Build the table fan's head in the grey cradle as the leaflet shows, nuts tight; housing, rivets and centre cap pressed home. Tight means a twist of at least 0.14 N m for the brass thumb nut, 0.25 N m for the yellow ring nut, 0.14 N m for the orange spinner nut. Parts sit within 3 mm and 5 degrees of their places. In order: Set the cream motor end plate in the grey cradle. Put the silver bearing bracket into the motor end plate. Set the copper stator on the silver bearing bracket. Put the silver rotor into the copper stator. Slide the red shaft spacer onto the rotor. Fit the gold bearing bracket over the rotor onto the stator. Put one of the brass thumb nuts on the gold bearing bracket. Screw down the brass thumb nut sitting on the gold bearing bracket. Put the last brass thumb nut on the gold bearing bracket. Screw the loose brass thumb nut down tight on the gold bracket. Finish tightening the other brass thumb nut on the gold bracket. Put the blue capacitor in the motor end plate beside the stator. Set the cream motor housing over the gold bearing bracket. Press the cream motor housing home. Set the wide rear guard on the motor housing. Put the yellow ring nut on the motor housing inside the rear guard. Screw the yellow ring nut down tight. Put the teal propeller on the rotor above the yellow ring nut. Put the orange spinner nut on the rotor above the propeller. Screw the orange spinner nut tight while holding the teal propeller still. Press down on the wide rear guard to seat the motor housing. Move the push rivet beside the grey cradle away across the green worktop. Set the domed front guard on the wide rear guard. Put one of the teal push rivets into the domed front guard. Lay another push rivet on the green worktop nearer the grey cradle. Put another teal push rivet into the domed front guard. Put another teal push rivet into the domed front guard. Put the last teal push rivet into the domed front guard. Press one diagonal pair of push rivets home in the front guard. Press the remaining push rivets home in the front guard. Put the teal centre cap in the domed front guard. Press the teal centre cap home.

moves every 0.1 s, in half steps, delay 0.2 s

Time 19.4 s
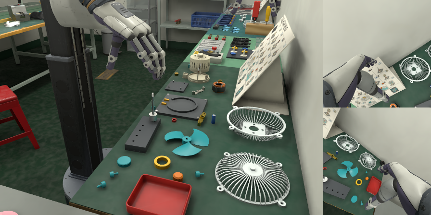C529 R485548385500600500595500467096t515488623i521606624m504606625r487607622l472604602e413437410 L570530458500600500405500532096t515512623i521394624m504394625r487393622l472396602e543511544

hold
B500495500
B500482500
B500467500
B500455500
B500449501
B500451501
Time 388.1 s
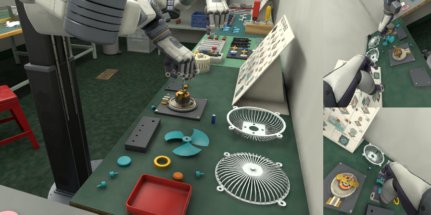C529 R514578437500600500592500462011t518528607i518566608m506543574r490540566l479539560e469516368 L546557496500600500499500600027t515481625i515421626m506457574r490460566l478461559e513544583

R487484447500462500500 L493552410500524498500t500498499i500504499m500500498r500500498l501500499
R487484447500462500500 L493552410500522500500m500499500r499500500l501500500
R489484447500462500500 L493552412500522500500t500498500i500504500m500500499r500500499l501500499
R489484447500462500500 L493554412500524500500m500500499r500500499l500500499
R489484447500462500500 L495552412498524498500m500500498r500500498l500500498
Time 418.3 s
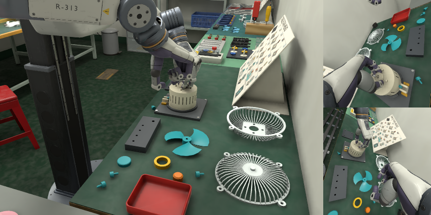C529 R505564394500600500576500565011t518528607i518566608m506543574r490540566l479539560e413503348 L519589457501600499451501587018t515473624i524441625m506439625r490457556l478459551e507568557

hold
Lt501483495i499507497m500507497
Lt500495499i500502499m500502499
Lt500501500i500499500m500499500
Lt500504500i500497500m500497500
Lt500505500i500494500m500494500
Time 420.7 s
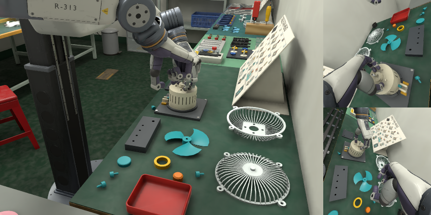C529 R504564394500600500576500565011t518528607i518566608m506543574r490540566l479539560e413503348 L519589457500600500451500587040t514480624i524425625m507425625r490460566l478460559e507568557

Li500504500m500504500
Lt501496500i500505500m500504500
Lm500504500
Li500505500m500504500
L500530504i500501500m500504500
Lm500504500
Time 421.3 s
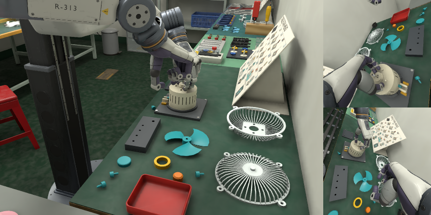C529 R504564394500600500576500565011t518528607i518566608m506543574r490540566l479539560e413503348 L519589457500600500451500587037t514481624i524426626m506431625r490460566l478460559e507568557

Lm500504500
Lt501500500m500504500
Lm500502500
Lt501493499i499503499m500502499r500500499
Lt501486498i499506499m500504498r500500497l501500498
Lt502481497i499508499m499507497
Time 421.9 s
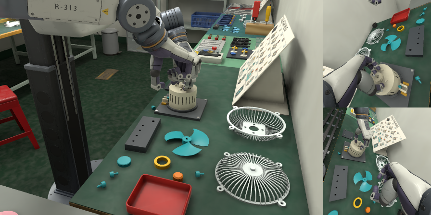C529 R504564394500600500576500565011t518528607i518566608m506543574r490540566l479539560e413503348 L519589457500600499451501587035t514482624i524427625m506437625r490460566l478460559e507568557

Lt502481497r500500497l501500497
Lr500500497
Lt502482497i499507499l500500498
Lt502487498i499507499m500507498r500500497l500500498
hold
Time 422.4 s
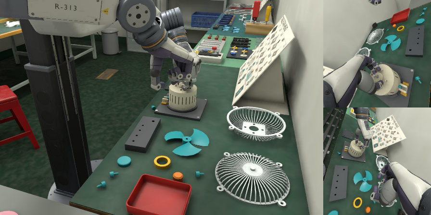C529 R504564394500600500576500565011t518528607i518566608m506543574r490540566l479539560e413503348 L519589457500600499451501587025t515474623i524430625m506438624r490460562l479460556e507568557

Lt502487497i499508498m500508497r500499497l500499498
hold
Lt502487497i500503500m500510497r500499498l500499498
hold
L500532502i500502500r499499498l500499498
hold
L500534504
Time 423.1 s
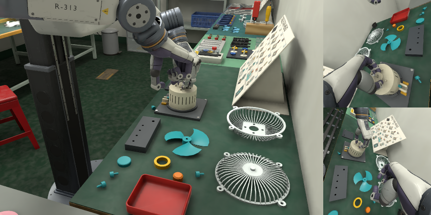C529 R504564394500600500576500565011t518528607i518566608m506543574r490540566l479539560e413503348 L519589457501600500451501587020t515473623i523438624m506438625r490459557l478459552e507568557

Lt501486497r500498499
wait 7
L504502498500500500500
hold
hold
hold
L500500500500500500500t501484496i500502500m499509497
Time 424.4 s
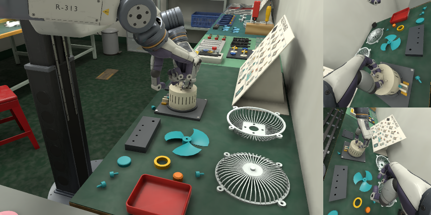C529 R505564394500600500576500565011t518528607i518566608m506543574r490540566l479539560e413503348 L519589457500600500452500587020t516473624i523438624m507439625r490457556l478458551e507568556

hold
hold
hold
hold
L500500500
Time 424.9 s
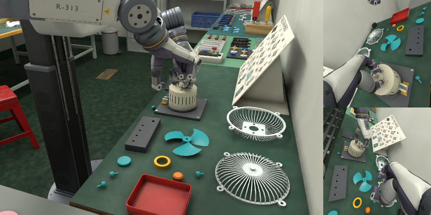C529 R505564394500600500576500565011t518528607i518566608m506543574r490540566l479539560e413503348 L519589457500600500452500588019t516473624i523438624m506439625r490457556l478458551e507568557

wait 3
Lt500491498i500501500m500506498
Lt500499500i500501500m500501500
Lt500502500i500498500m500498500
Lt500503500i500496500m500496500
Lt500507499i500491500m500488499r500501501l500501501
Lt500510500i500490501m500486499r500501502
Lt500506501i500492501m500490500r500502506l501502505
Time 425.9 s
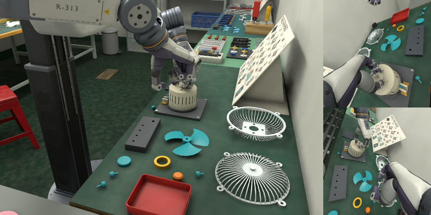C529 R505564394500600500576500565011t518528607i518566608m506543574r490540566l479539560e413503348 L519589457500600500452500587024t516475624i523436624m506436626r490457556l478458551e507568557

Lt499502501i500495501m500497500r500501504l501501504
Lr500502507l501502504
Lr500501505l501502503
Ll501501503
Lr500500502
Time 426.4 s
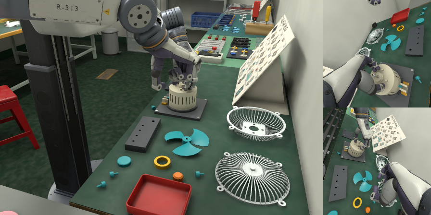C529 R505564394500600500576500565011t518528607i518566608m506543574r490540566l479539560e413503348 L519589457500600500451500587042t515483625i523425626m506424625r490459561l479461555e507568557

hold
Ll500499501
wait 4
L500510502
L500518504
L500500504500498502500t500499500
L500472504i501500500
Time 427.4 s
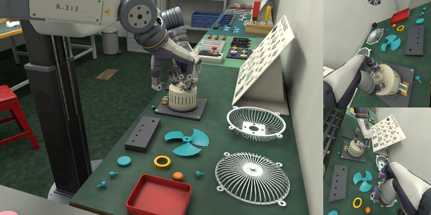C529 R505564394500600500576500565011t518528607i518566608m506543574r490540566l479539560e413503348 L519589457500600500452500587042t515482624i523425626m506425625r490460566l479461559e507568557

L502454500
L500450500500500498500
L498468500
hold
hold
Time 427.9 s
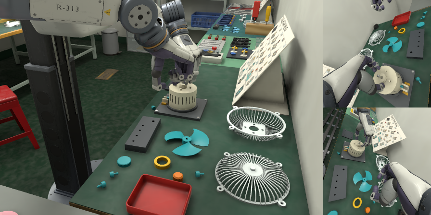C529 R505564394500600500576500565011t518528607i518566608m506543574r490540566l479539560e413503348 L519582457500600500451500587042t515482624i524425626m506425625r490460566l479461559e509566555

hold
Ri500501501
Rt500495506i499507508m500501507
Rt500482516i499520516m499507527
Rt501472517i501532515m499533546
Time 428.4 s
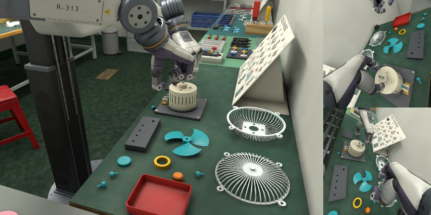C529 R505564394500600500576500565011t518528607i518566608m506543574r490540566l479539560e413503348 L519580457500600500451500587042t515482624i524425626m506425625r490460566l479461559e510565554

Rt498466510i506531507m500557542
Rt499476502i506519501m501549525
Rt497488499i505508499m502532505
Rt498495499m501514500
Rm501508499
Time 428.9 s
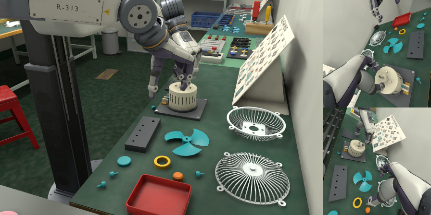C529 R505564394500600500576500565090t517493624i521604625m505592626r490540566l479539560e413503348 L519580457500600500451500587042t515482624i524425626m506425625r490460566l479461559e510565554

hold
R506502501500498500500t500513501i500488501m500490499 L502496500t500495500i500506500m500505500
R516508502498494498500t500517501i500485501m500488500 L504486500
R537516504496486496500t500515501i500486500m500488500 L512478497500504500500t500495500i499506500m500505500
R563528508493476493500t500512500i501489500m500488500 L531476491502510498500t500496500i499505500m500505500
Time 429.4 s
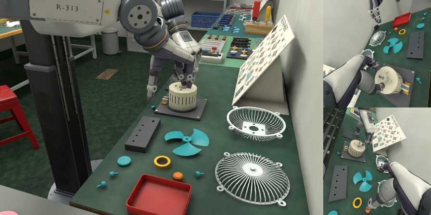C529 R505564394500600500575500566096t515490623i523603625m507604625r490540566l479539560e413503348 L519580457500600500451500587040t515481624i524426626m506426625r490460566l479461559e510565554

R585538510491470491500t500514500i500488500m500488500 L553484485504514496500t500496500m500504500
R598544512491466489500t500514500i500487500m500488500 L574502479503520494500t500496499i500503499m500502499
R600544512491464487500t500512500i500488500m500488500 L586520475503524492500t500498500i500501500m500501500
R598544512493464487500t500510500i500488500m500488500e601524528 L590532475503524490500t500499500
R598544510493464487500t500509500i500490500m500488500 L588536475503524490500
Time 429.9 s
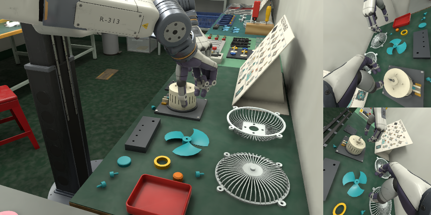C529 R522572396506600495560500580052t515515624i523580625m506584625r490540566l479539560e432504350 L529576455503600502460499591025t515474624i523434626m506433625r490460566l479461559e515561552

R599544510492464485500t500503500i500495500m500493500 L588540475501526490500
R600544512494462484500t500503500i500497500m500495500 L590540475501526490500
R599544510494462484500m500499500 L590540475501526490500
R597544508496464484500t501512497i499493498m500494498r500500498l500501499e591550571 L590538475499524488500
R595544507496466484500t500503499i500498499m500498499r499500500l500501500e589544584 L584536478499524488500
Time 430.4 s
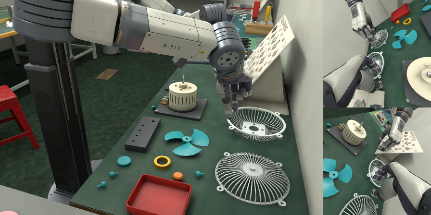C529 R548583399520598494532500595029t515525624i524568625m506569625r490540566l479539560e457514360 L551585448511599503481499598024t515473624i523434626m506433625r490460566l479461559e520556547

R583538508497470486500t501512497i499494499m500493498r500500498l500500498 L570532481499520490500
R561528506497478488500t499495501i501503501m500501501r500500501l500500501 L551524487499516494500
R536516502499486492500 L529514493500510496500
R516506498t499493502l500500501 L512504497
L502500498500500498500
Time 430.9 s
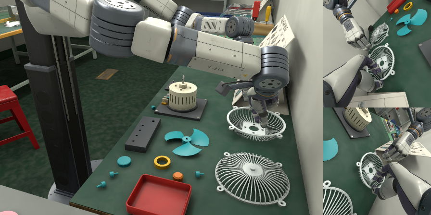C529 R570593402532595499504500600013t516535622i523562624m506563624r490540565l479539558e479525380 L571593443519598500500500600024t515473624i523434626m506433625r490460566l479461559e523551537

L500500500
hold
hold
hold
R500504500 L498506500
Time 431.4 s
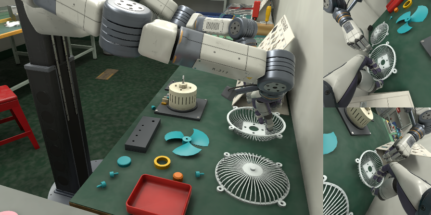C529 R572594402534594500501499600024t515527624i524566625m506566625r490540566l479539559e482527384 L573594443520598500501500600024t515473624i523434626m506433625r490460566l479461559e523551536

R500512498498500500500 L498512500
R500524498 L498524500
R500530498 L500530500
R500534500 L500534500
R500532500 L500530500
R500526500 L498526500
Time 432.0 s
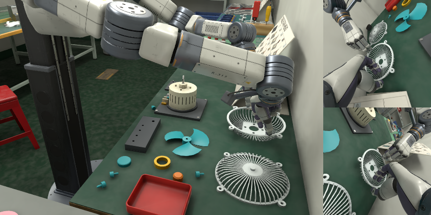C529 R572598401534594499501500600024t515527624i524566625m506566625r490540566l479539559e482529386 L572598443520598500501500600024t515473624i523434626m506433625r490460566l479461559e522553536

R500518502 L498518500
R500510500 L500510500
hold
hold
Rt500506500i500496500m500495500 Lt500495500i500506500m500505500
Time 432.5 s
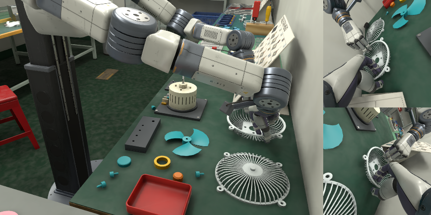C529 R572603401534594499501500600024t515527624i524566625m506566625r490540566l479539559e484532390 L572604443520598500501500600024t515473624i523434626m506433625r490460566l479461559e521555535

hold
Ri500496500 Lt500495500i500507500m500505500
Rt500505500i500496500m500495500 Lt500496500i500507500m500505500
Rt500504500i500496500m500495500 Lt500496500i500506500m500505500
Rt500504500i500496500m500495500 Lt500496500i500507499m500505500
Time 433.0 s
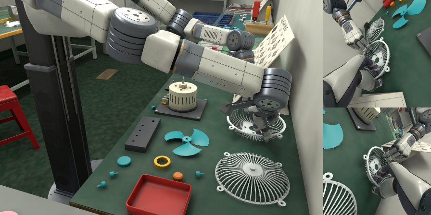C529 R572604401534594499501500600014t515533624i524562625m506561625r490540566l479539559e484532390 L572604443520598500501500600013t515468624i523441626m506438625r490460566l479461559e521555535

Rt500505500i500495500m500495500 Lt500495500i500506499m500505500
Rt500505500i500495500m500495500 Lt500495500i500501499m500505500
Rt500505500i499500500m500499500 Lt499500500m500505500
Rt500503499i499498499m500499499 Lt500496499i499504499m500501499
Rt501509496i499496498m499496497r500500498l500500499 Lt501491496i499507498m500503497r500500498l500500499
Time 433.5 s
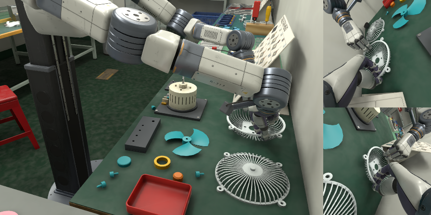C529 R572603401534594499501500600003t515538625i524557626m507555626r490540566l479539559e484532390 L572604443520598500501500600003t515463625i524446626m506446626r490460566l479461559e521555535

Rt502513494i499492497m499493496r500500497l501500497 Lt501489496i499507498r500500497l500500497
Rm499492496
Rm500493497r500500497 Li498507498m499504499r500500497
Rt501512496r500500497l501500498 Lt501490497r500500497l501499498
Rl501500498 Ll501499498
Rr500500497l500500498 Lr500500497l501499498
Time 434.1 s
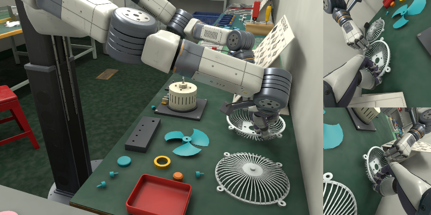C529 R572604401534594499501500600001t515540624i524556625m506555625r490540563l479539557e484532390 L572604443520598500501500600001t515463624i524447626m506446625r490460563l479461556e521555535

Rl500500498 Lm500503498l500500498
Lr500499497l500500498
Rr500501497l500501498
R500498500 L500500500l500499498
R500496500 L500496500
R498488500r500501499l500501499 L498488500r499499499
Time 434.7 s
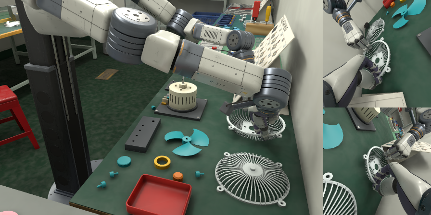C529 R572604401534594499501500600001t515540624i524556625m507554625r490540558l479540553e484532390 L572604443520598500501500600001t515463624i524447626m506447625r490459558l479460553e521555535

R496476502 L496476502
R489464507 L487464509
R474456517r499501499l500501499e464468439 L474456519t501489496r500499499l500499499
R458452526e451460428 L461452528t501488496i498507497
R447450533 L449450535500502500500t501487496i498508497m500504499r500499499
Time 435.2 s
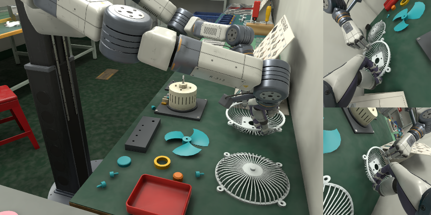C529 R570598402534594499501500600000t515540624i524556625m507554625r490541557l478541552e481530385 L571598444520598500501500600001t515463624i524447626m506447625r490458557l478459551e522554537

R443448536 L443450538t501486495i498509496m500505498
R439448538 L443450538
R441448536500502500500 L443450538r500499500
R441450536e456458460 L444450540
R441448538e463460468 L444450540
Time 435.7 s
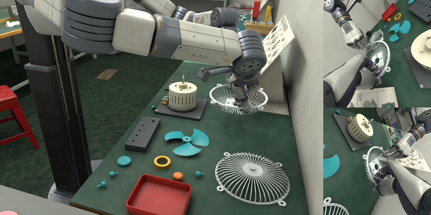C529 R557585411534594499502501600000t515540624i524556625m507554625r490542556l478542551e469520369 L557585453521598499502500600000t515462624i524447626m506447625r490457556l478458550e521554550

R441450538e465462471 L443450538e500484544
R443450536e465464475 L443452538
R443452536e468468479 L443454538
R441458538e468472481 L442460540500502502500
R438468540e470474483 L440468542
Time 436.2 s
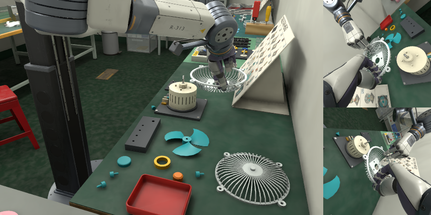C529 R542572421534594498502501600000t515540624i524556625m507554625r490542556l478542551e459510360 L543573462521598499502500600000t515462624i524447626m506447625r490457556l478458550e520551562

R434480543e470480483 L436480544502502500500
R434490543500502500500e473482487 L434492545
R436502541e479488490 L438500542
R443514536e485494493 L443514538
R456522526e492502497 L459520528500502502500
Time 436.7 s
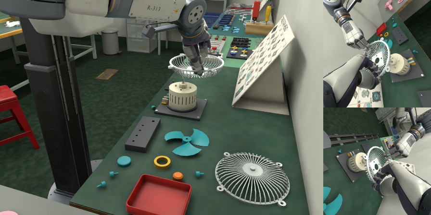C529 R526566431535594498503501600000t515540624i524556625m507555625r490542556l478542551e452504356 L527567473521598499503500600000t515462624i524447626m506447625r490457556l478458550e517549572

R475522514 L476522516
R490516505 L491516507
hold
hold
hold
